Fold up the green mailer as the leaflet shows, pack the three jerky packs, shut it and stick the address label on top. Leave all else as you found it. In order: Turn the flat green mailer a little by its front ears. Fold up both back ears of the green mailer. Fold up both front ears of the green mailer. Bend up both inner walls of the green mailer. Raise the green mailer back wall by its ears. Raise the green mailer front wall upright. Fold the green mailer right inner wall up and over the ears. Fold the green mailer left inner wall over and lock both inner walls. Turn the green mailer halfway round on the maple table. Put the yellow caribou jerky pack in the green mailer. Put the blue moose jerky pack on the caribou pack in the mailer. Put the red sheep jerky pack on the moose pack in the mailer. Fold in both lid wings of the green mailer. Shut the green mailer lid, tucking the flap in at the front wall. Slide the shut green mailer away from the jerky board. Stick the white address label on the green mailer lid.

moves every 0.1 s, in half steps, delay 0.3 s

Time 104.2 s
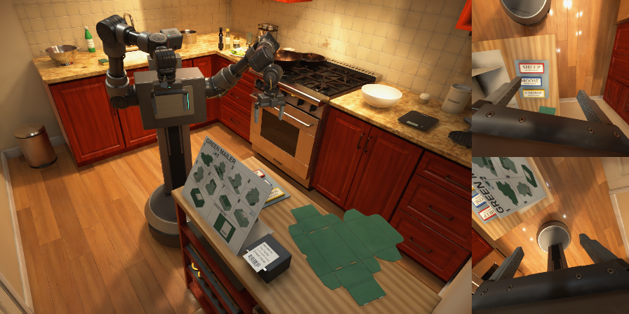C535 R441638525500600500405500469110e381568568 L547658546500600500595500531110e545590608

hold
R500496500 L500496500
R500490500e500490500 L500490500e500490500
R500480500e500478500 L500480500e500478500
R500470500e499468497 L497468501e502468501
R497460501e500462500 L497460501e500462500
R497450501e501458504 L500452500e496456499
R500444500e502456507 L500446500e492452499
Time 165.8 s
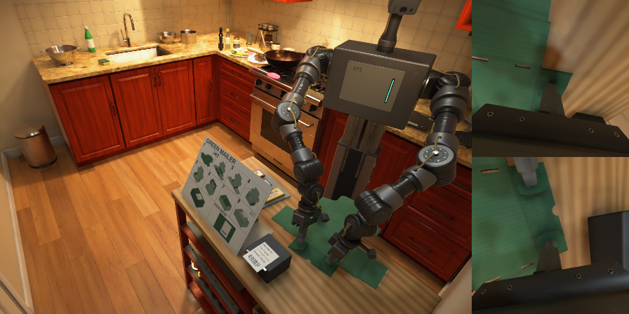C535 R573726427491592462430467437000e558631503 L594726407475597505434486426000e661628425

R486468510513500513500e510466482 L513468487489500488500
R481462519517500518500e516458476 L521462482483500482500
R473464525517500518500 L528464473483500482500
R470472534516500516500 L535472469484500484500
R469478549517502512500 L549480472489500484500
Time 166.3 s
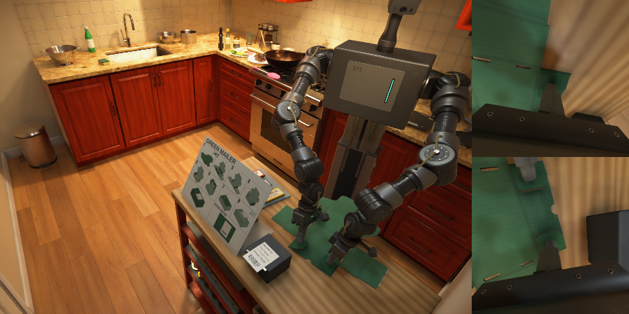C535 R572723428488593465431467436000e558628502 L595723406479598501433486427000e661625424

R472480567518502510500 L566482477494500481500
R473482588521500507500 L590484477494500479500
R469482608523500507500 L610482473494500479500e548472467
R465486619522502505500e445470528 L621486470497498478500
R463488619520502504500e447458527 L619486470498498480500
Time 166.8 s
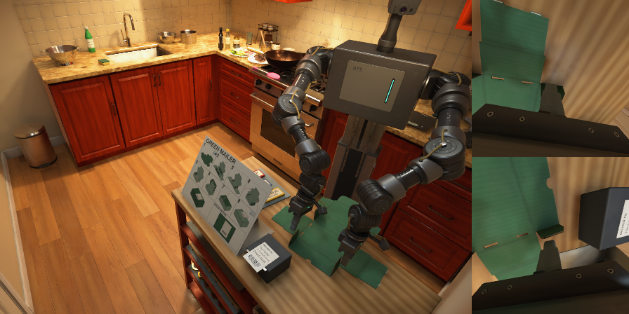C535 R565716439476595479435468431000e556621500 L606717399494599490431488428000e662618421

R468490603518502502500e460458520 L604490473497498482500
R476492580516502501500e475468513 L578492479498500487500
R486496548510502501500 L544496489499500491500
hold
L502500501
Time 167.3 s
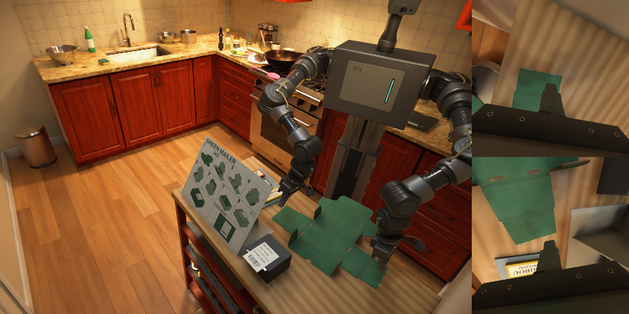C535 R557712466471596495436477427000e543613507 L635713392511598486431498428000e677612414

hold
hold
hold
hold
hold
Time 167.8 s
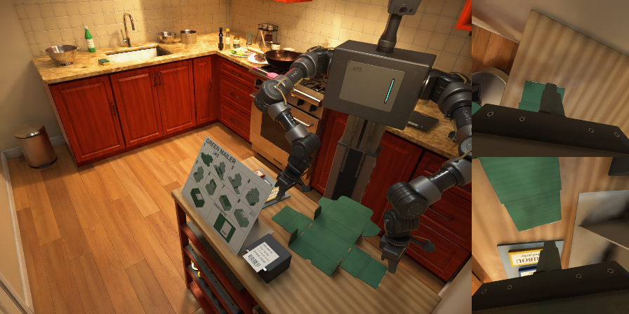C535 R555712472471596499435480426000e541611508 L641712390515598485431500428000e679611413

R499514502501500496500 L500514500504498499500
R501530503502500492500 L502530501509498497500
R501546503501502490500 L506544502514498496500
R503554503502502488500 L506550502514498496500
R503556505502502486500 L508552502515496494500
R503548503500500487500 L506546502514498496500
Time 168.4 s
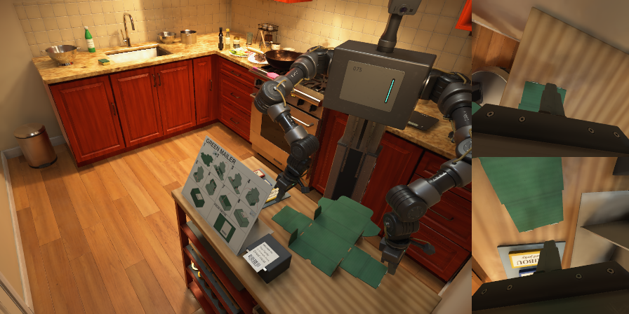C535 R555715473473596500435482426000e541613509 L641715390516598489431503427000e677613414

R501536503495500488500 L501534503512498502500
R502522501493500489500 L500522500510500508500
R504512499494500492500 L499512502508500509500
R505506497495500496500 L499506502504500506500
R506502494 L496504505
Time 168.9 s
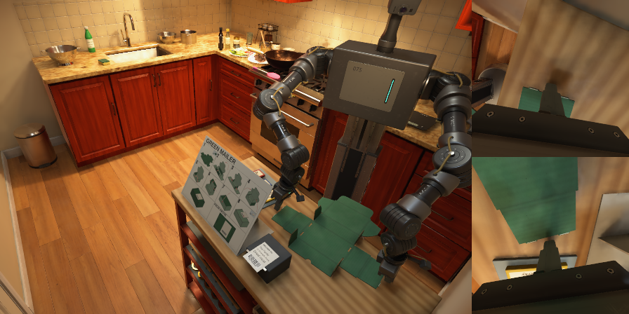C535 R556727473484599501433490427000e539622512 L642727391519598502433514427000e670624419

R509502492 L494504506
R509504492 L491504508
R509504492 L491504508
R506504494499500497500
hold
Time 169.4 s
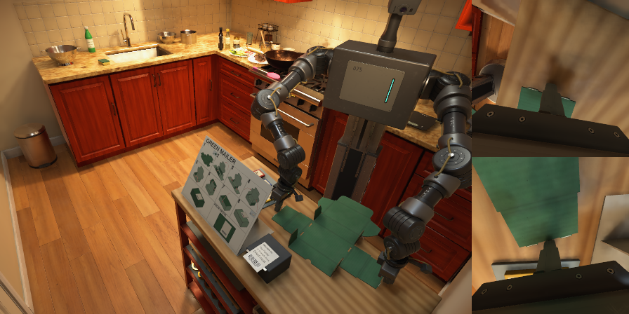C535 R556729473487599498432489427000e538623514 L642729391515599505433514427000e671625419

hold
R506500496500500500500 L494500504500500500500
R506496496501500503500 L494498504499500497500
R506494494503500503500 L494494504497500497500
R506492494503500503500 L494492504497500497500
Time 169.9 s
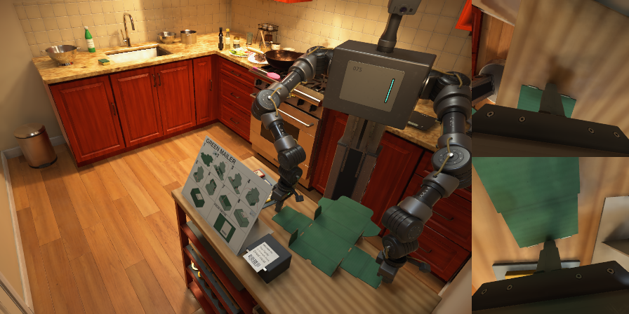C535 R557729472487599498432490427000e538623514 L641729392515599505433514427000e670625419

R506488496506500506500 L494490504494500494500
R506486496510500509500 L494488506490500491500
R506484494511500512500 L494486506489502488500
R507484492512500514500 L494486506488502486500
R509484492513500517500 L491484508486500485500
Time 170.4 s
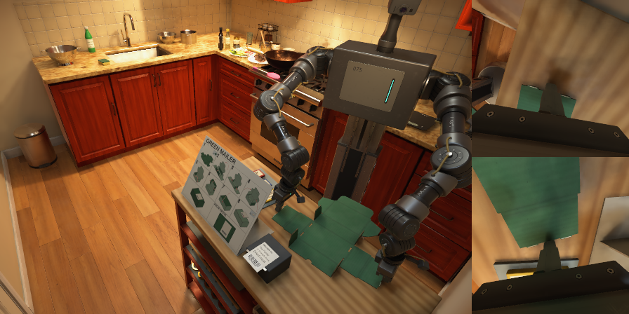C535 R557727472482598503433490427000e543622509 L641727392521598500434514427000e668624420

R509484492517498518500 L489482507482500484500
R511482491517498518500 L489482509483500482500
R511482491517500518500 L489484509483500482500
R511482491517500518500 L488484511483500482500
R512484489515500518500e586506467 L488486511482500484500
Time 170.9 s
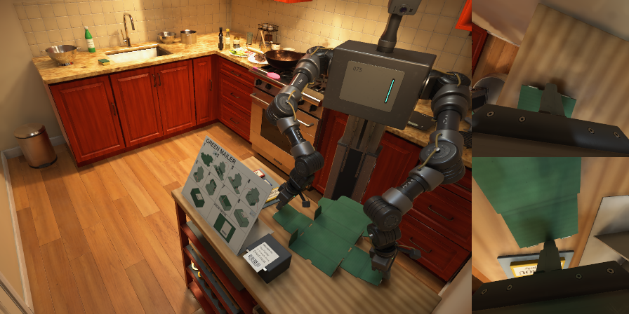C535 R557724472469594515434490426000e554622502 L641723392533593488435513425000e661623423

R512486489514500515500e588504470 L488488511484500484500
R512488489512498514500e588504474 L488490511488500486500
R511492491508498509500 L488494511492500491500
R509494492 L491496510497500497500
R506500494500500500500
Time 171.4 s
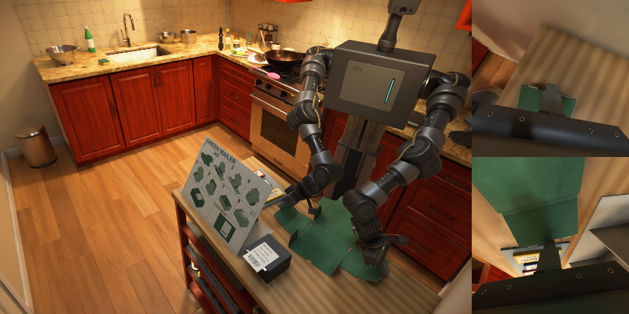C535 R558719471454584530435492425000e575624493 L640719393548583473437511423000e649626432

hold
hold
hold
R496506505487498487500 L503508497513500513500
R487510513476498475500 L512512489524500525500
